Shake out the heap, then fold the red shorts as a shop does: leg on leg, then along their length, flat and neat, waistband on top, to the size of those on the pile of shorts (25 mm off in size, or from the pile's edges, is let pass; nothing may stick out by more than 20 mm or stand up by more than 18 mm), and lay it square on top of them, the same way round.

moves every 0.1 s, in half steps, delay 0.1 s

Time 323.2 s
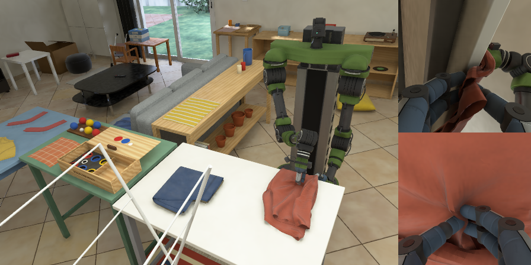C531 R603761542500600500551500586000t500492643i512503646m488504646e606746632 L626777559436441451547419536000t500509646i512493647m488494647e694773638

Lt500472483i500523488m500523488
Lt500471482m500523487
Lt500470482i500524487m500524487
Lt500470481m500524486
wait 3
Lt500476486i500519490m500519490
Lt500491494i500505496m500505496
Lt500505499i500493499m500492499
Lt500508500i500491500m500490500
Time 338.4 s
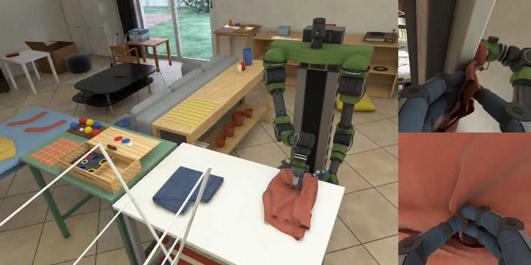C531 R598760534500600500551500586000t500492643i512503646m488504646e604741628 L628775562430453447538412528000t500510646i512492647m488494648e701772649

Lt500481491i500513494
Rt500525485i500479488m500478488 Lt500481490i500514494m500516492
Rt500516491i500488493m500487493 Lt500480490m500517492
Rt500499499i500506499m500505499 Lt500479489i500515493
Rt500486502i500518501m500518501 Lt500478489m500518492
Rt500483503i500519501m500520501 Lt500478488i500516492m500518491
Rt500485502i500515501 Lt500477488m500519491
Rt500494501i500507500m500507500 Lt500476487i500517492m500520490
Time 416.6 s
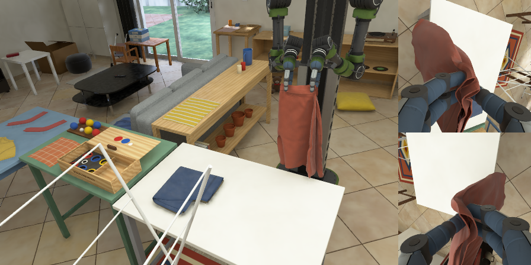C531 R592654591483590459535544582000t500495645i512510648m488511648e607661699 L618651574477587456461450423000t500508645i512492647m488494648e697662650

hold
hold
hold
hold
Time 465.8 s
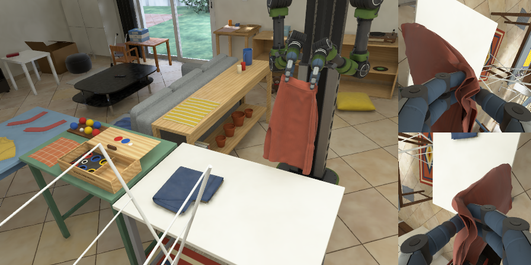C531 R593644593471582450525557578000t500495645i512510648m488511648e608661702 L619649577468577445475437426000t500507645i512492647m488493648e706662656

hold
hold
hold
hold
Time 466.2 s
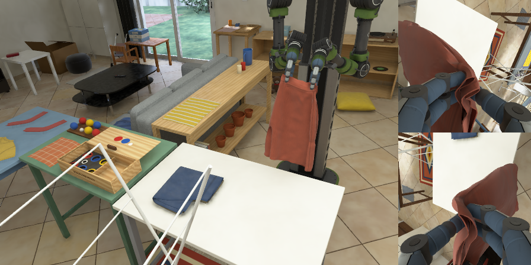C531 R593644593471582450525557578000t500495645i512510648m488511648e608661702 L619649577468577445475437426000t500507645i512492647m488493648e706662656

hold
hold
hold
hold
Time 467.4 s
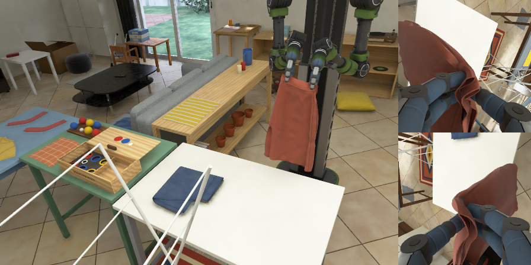C531 R593644593471582450525557578000t500495645i512510648m488511648e608661702 L619649577468577445475437426000t500507645i512492647m488493648e706662656

hold
hold
R509510514 L509510514
R516522525 L516522525
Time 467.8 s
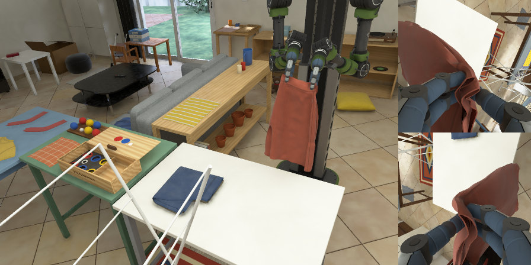C531 R593644593471582450525557578000t500495645i512510648m488511648e608661703 L619649577468577445475437426000t500507645i512492647m488493648e706662656

R522536538 L526536536
R527544543 L528544542
R523552540 L526552536498500501500
R520558533498498501500 L521560530499498503500
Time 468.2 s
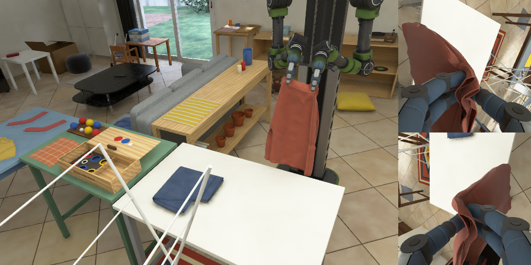C531 R597650598471582450525557578000t500495645i512510648m488511648e607662712 L623656583468577445475437426000t500507645i512492647m488493648e715660660

R514566525 L514568520
R510572517498498501500 L509574515498498501500
R506578513 L508578512498500501500
R505580511498500501500 L505582511496500502500
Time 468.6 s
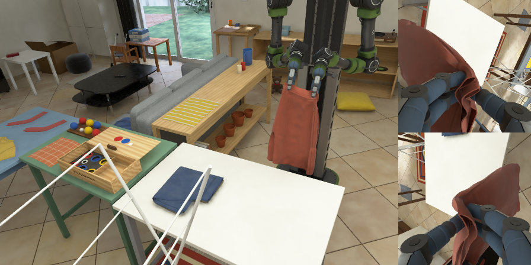C531 R599661601471581449524558578000t500495645i512510648m488511648e606661721 L624667585468577444476436427000t500507645i512492647m488493648e722659663

R505584511496500502500 L507584510
R505586511 L507588510
R505590511 L506588508496500502500
R504590509 L503590507
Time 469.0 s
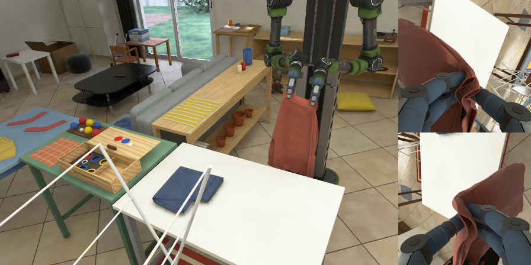C531 R599674602470580448524559577000t500495645i512510648m488511648e604661727 L625680586467575443476435428000t500507645i512492647m488493648e727657664

R502590508496500502500 L504590505
R501588506 L503588505498500501500
R501586506 L502584504
R502582504498498501500 L502580504497498499500
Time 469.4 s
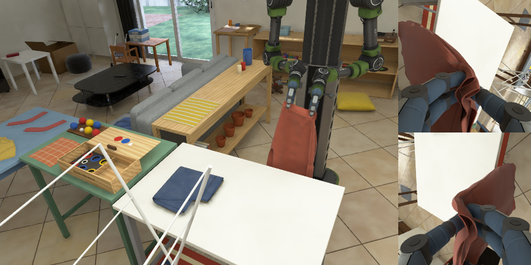C531 R600686603470579447523560576000t500495645i512510648m488511648e604660730 L625692587466575443477434428000t500507645i512492647m488493648e728657664

R502576504 L502574504
R502566504498498501500 L504566503498498501500
R499546503 L503546501498500501500
R499526503 L503526501
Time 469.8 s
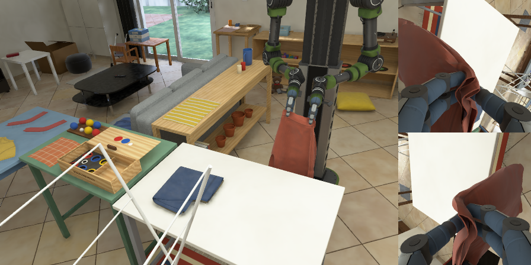C531 R600698603470579446523561576000t500495645i512510648m488511648e603660731 L625703587467574442477434429000t500507645i512492647m488493648e727657663

hold
hold
hold
hold
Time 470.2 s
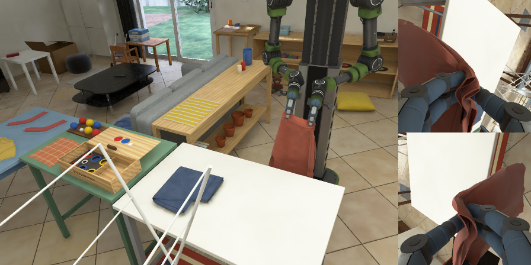C531 R600701603470579446522561576000t500495645i512510648m488511648e603660731 L625706587466574441477433429000t500507645i512492647m488493648e726658663

hold
R501444502 L501444502
R501398502 L501400502
R501396502 L501398502
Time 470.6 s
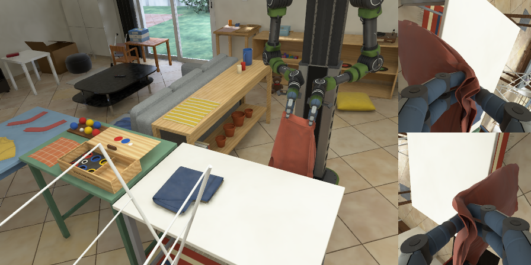C531 R600695603470579446523561576000t500495645i512510648m488511648e603660731 L625700587466574441477433429000t500507645i512492647m488493648e727657664

R502446504 L503446501
R500552504 L501552502
R499638503 L500638500
R499642503 L500642500
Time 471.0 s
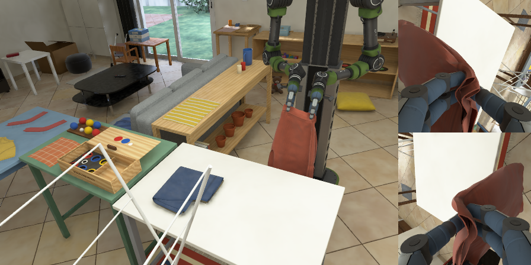C531 R600692603470579446523561576000t500495645i512510648m488511648e603660731 L625698587467574441477433429000t500507645i512492647m488493648e728657664

R497590499 L499590498
R490500483 L489500481
R483440473 L482440471
R502454504 L504454503
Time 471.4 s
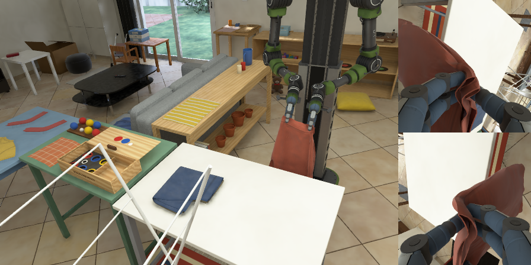C531 R599705602470579446523561576000t500495645i512510648m488511648e604660730 L624710586466574441477433429000t500507645i512492647m488493648e725658663

R526500547 L529500544
R534528559 L538528557
R523518540498500501500 L524518537
R495472494 L495472494
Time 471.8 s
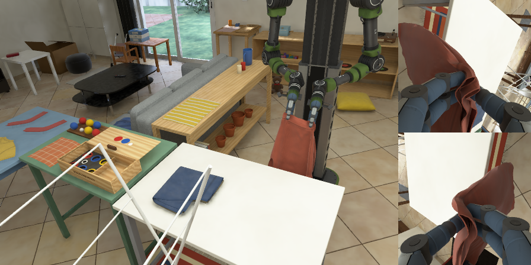C531 R602703607470579446522561576000t500495645i512510648m488511648e602659733 L628709591466574442477433429000t500507645i512492647m488493648e729657663

R473438457 L473438457
R476454463 L475456461
R490496487 L491496486
R503520507 L505522506
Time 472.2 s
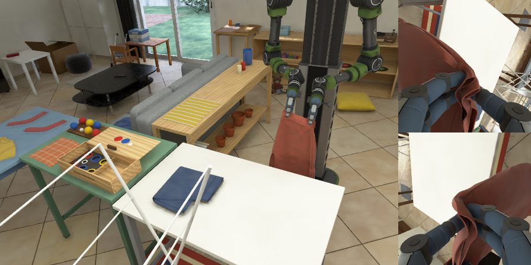C531 R599698602470579446523561576000t500495645i512510648m488511648e604660730 L624703586467574442477434429000t500507645i512492647m488493648e726658663

hold
hold
R503502507
hold
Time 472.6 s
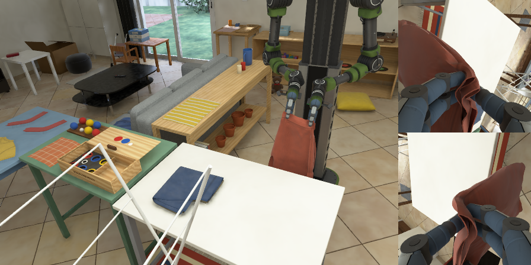C531 R600700603470578446523561576000t500495645i512510648m488511648e603660731 L625706587466574441477433429000t500507645i512492647m488493648e726658663

hold
hold
hold
hold
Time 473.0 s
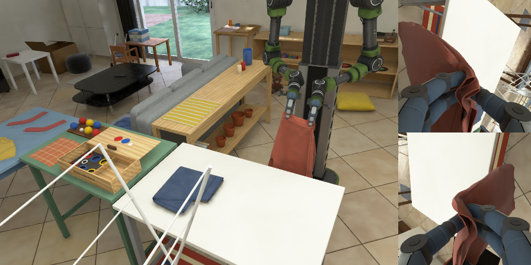C531 R600700603470578446523561576000t500495645i512510648m488511648e603660731 L625706587466574442477433429000t500507645i512492647m488493648e726658663

hold
hold
hold
R499504503 L501504502
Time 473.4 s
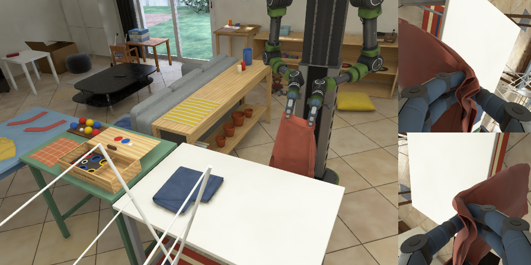C531 R600700603470578446523561576000t500495645i512510648m488511648e603660731 L625706587466574441477433429000t500507645i512492647m488493648e726658663

R499514503e500516500 L501514502e500516500
R501530502e500532500 L501530502e500532500
R501546502e500548500 L503548501e500548500
R501560502e500556500 L502562499e498556501
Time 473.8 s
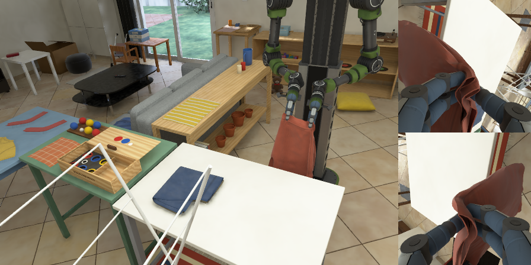C531 R600704603470578446523561576000t500495645i512510648m488511648e603663731 L625710587466574441477433429000t500507645i512492647m488493648e726661663

R501566502e500558500 L502568499e497560499
R501564502e500560500 L500566500e497560499
R501560502e500560500 L501562502e500560500
R500558504e501560502 L501558502e500560500
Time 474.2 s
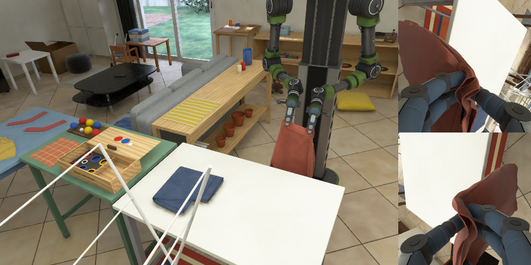C531 R600713603470578446523561576000t500495645i512510648m488511648e603670731 L625719587466574441477433429000t500507645i512492647m488493648e726668663

R500556504e501560502 L501558502e500560500
R500558504e501560502 L501560502e500560500
R501558502e500560500 L501558502e500560500
R501558502e500560500 L501558502e500560500
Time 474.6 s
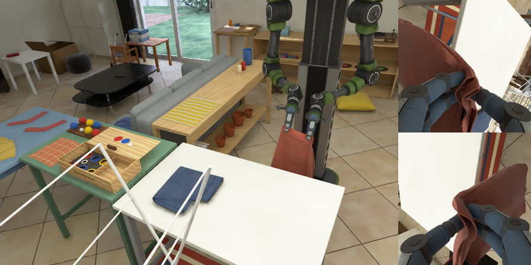C531 R600724603470578446523561576000t500495645i512510648m488511648e603682731 L625729587466574441477433429000t500507645i512492647m488493648e726680663

R501556502e500560500 L501556502e500560500
R501556502e500560500 L503558501e500560500
R501556502e501560502 L503556501e500560500
R499548503e501560502 L503550501e503560501
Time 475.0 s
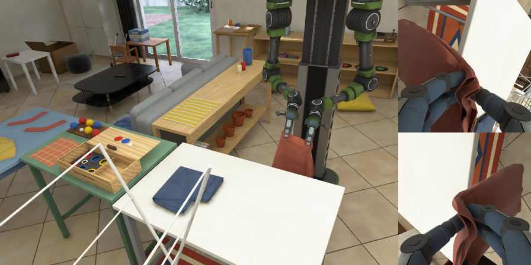C531 R600733603470578446523561576000t500495645i512510648m488511648e603691731 L625738587466574441477433429000t500507645i512492647m488493648e726689663

R499536503e499550503 L501538502e503550501
hold
hold
hold
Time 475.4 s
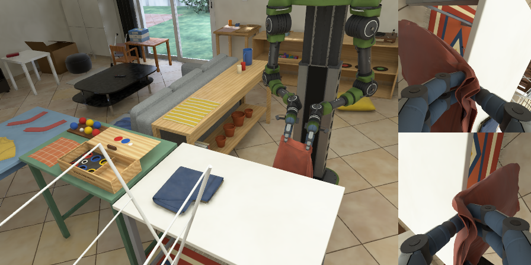C531 R600738603470578446523561576000t500495645i512510648m488511648e603697731 L625743587466574442477433429000t500507645i512492647m488493648e726695663

hold
hold
hold
hold
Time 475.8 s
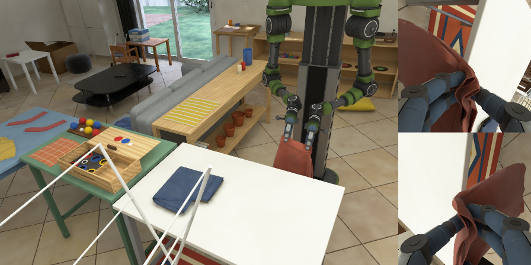C531 R600738603470578446523561576000t500495645i512510648m488511648e603697731 L625743587466574442477433429000t500507645i512492647m488493648e726695663

hold
hold
hold
hold
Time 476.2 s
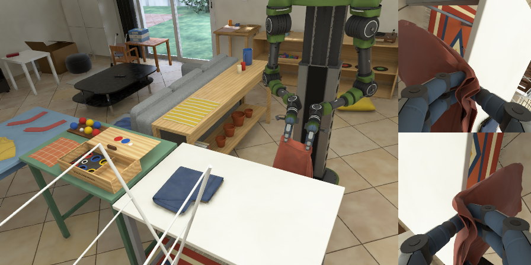C531 R600738603470578446523561576000t500495645i512510648m488511648e603697731 L625743587466574442477433429000t500507645i512492647m488493648e726695663

hold
hold
hold
hold
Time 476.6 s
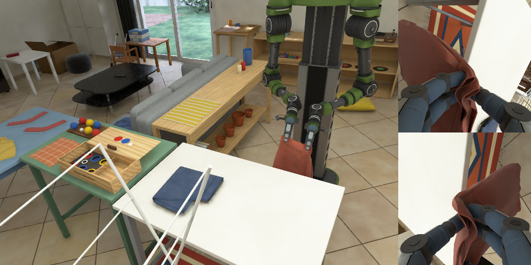C531 R600738603470578446523561576000t500495645i512510648m488511648e603697731 L625743587466574442477433429000t500507645i512492647m488493648e726695663

hold
hold
hold
hold
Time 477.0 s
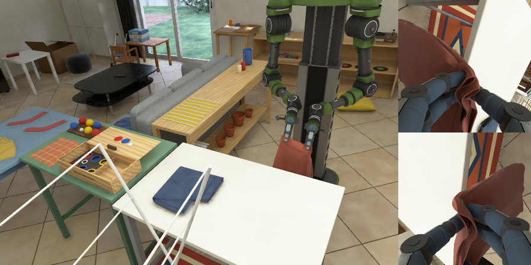C531 R600738603470578446523561576000t500495645i512510648m488511648e603697731 L625743587466574442477433429000t500507645i512492647m488493648e726695663

hold
hold
hold
hold
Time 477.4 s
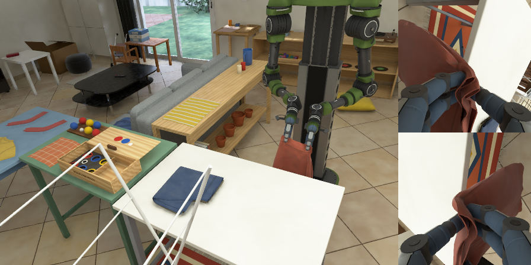C531 R600738603470578446523561576000t500495645i512510648m488511648e603697731 L625743587466574442477433429000t500507645i512492647m488493648e726695663

hold
hold
hold
R505508497504500498500 L505506496504498498500
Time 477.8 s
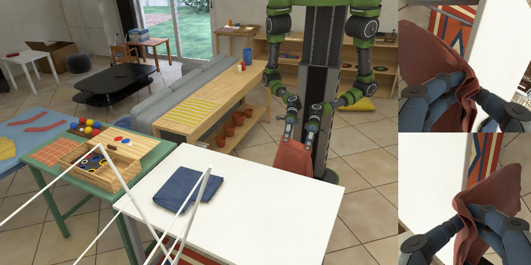C531 R600738603470578446523561576000t500495645i512510648m488511648e603697731 L625743587466574442477433429000t500507645i512492647m488493648e726695663

R510516493509500496500 L508514489507498497500
R513526485513500494500 L512524483511498495500
R513528481514500493500 L515528480513498494500
R513532476516500492500 L513530476516498492500
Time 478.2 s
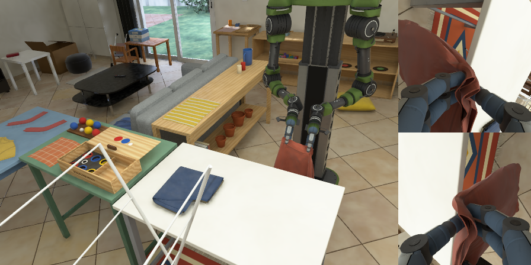C531 R601741602472581449524557578000t500495645i512510648m488511648e604698729 L626746586468577444476437426000t500507645i512492647m488493648e726695664

R511532473518500492500 L512532474518496492500
R509534467520498491500 L510532469518496492500
R505532464520498491500 L509530467518496492500
R501530460522498490500 L505528463520496491500
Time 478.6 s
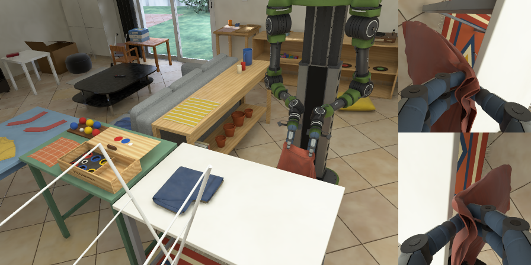C531 R603746597475587457526549583000t500495645i512510648m488511648e605699722 L628751582472583451475445421000t500507645i512492647m488493648e722696665

R498530459522500490500 L501526460522496490500
R491526453524500489500 L496526458522496490500
R488524450524500491500 L492522455522496490500
R482522442524500491500 L488520450522496490500
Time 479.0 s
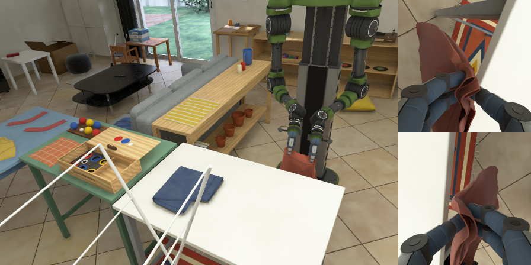C531 R602752590481593469529535589000t500495645i512510648m488511648e608699708 L628756575478590462474457414000t500507645i512492647m488493648e713698662

R478520435524498489500 L485518445522494490500
R475518432522498490500 L482516442524494491500
R472514431519498489500 L478512439522494490500
R464512437515500491500 L473506442518496492500
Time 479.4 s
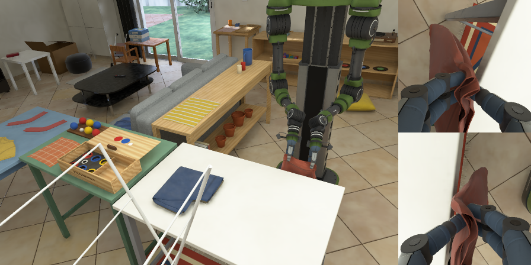C531 R599755581486597479529524592000t500495645i512510648m488511648e608698697 L626759567483594471474468409000t500507645i512492647m488493648e705699657

R454510444509500491500 L464502446512498492500
R445508453506500493500 L453500451507498492500
R438506458502500495500 L445498457503500492500
R438504461500500496500 L440496462
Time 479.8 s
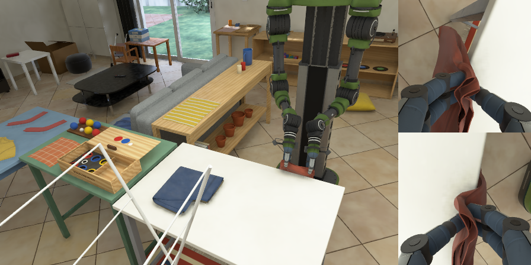C531 R591757571491598485530517594000t500495645i512510648m488511648e606694682 L619760558489597478474476406000t500507645i512492647m488493648e692699646

R438504463 L441496464499500494500
R443504463498502496500 L445498464
R445502464 L446498465498502496500
R449502466496502497500 L450498468496502497500
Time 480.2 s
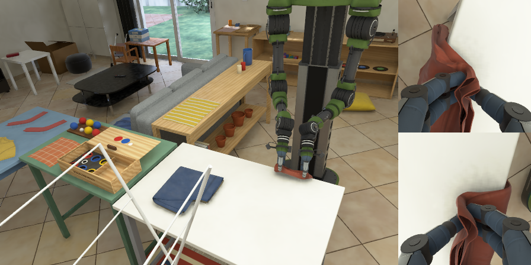C531 R583758566493599485531516594000t500495645i512510648m488511648e603692675 L610760552491597478473477407000t500507645i512492647m488493648e684697638

R451500470 L454496473496502497500
R455500475496502497500 L458494476496502497500
R460498477 L461494478
R473498484 L473496484
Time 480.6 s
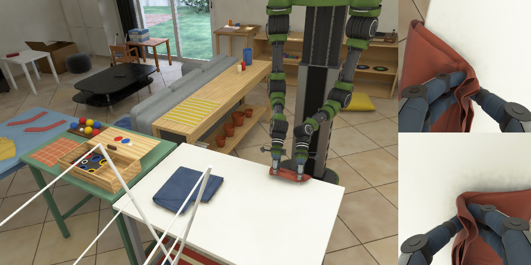C531 R575759561494599484533517593000t500495645i512510648m488511648e600689670 L603760548493597477472476407000t500507645i512492647m488493648e677694633

hold
hold
hold
hold
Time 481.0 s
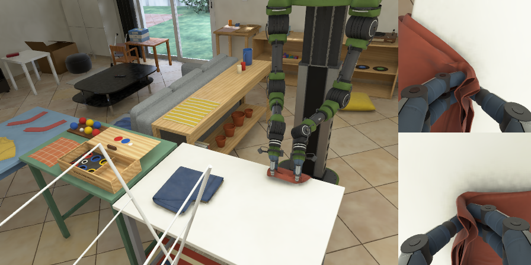C531 R573759560494598484533517593000t500495645i512510648m488511648e599688668 L601760547493597477471476407000t500507645i512492647m488493648e675693632

hold
hold
hold
hold
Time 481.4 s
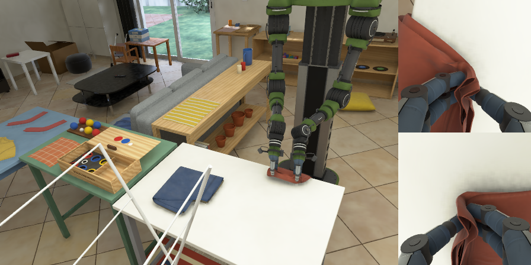C531 R573759560494598484533517593000t500495645i512510648m488511648e599688668 L601760547493597477471476407000t500507645i512492647m488493648e675693632

hold
hold
hold
B502500500
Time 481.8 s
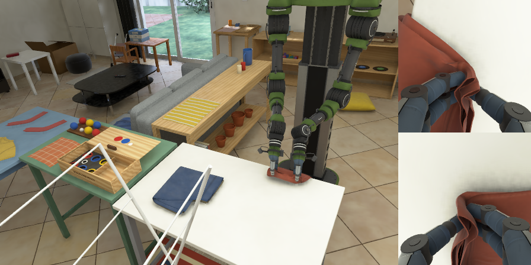C531 R574758560494598484533517593000t500495645i512510648m488511648e599688668 L601760547493597477471476407000t500507645i512492647m488493648e675693632

B508499500
B517498500
B527498500
B536497501
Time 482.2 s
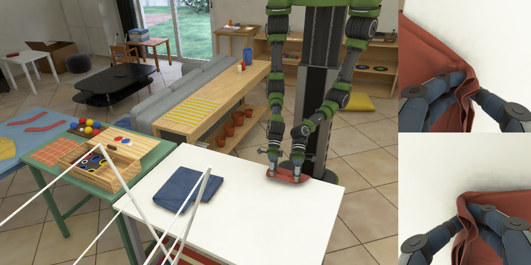C531 R571758557494598483533518593000t500495645i512510648m488511648e597688666 L599759544492597476471475407000t500507645i512492647m488493648e673693629

B543496501
B548495501
B552495500
B554495500
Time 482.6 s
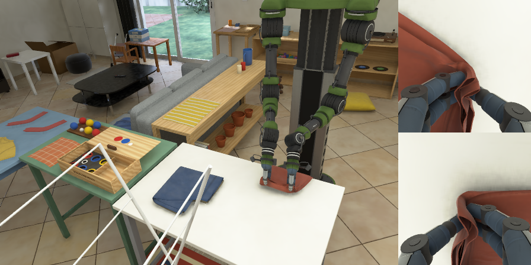C531 R558759539494598484533517593000t500495645i512510648m488511648e583688647 L586760526493597477472476407000t500507645i512492647m488493648e659693611

B555495501
B554495501
B552496501
B548496500
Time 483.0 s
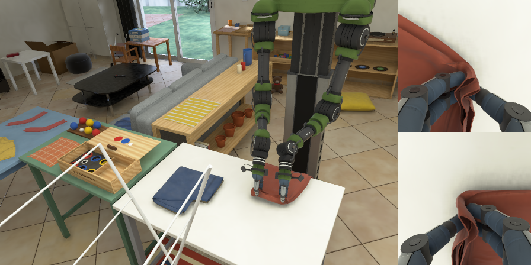C531 R546759523494598484532517593000t500495645i512510648m488511648e572688634 L574760510493597477472476407000t500507645i512492647m488493648e649693597

B543496500
B535496500
B527498501
B518499501
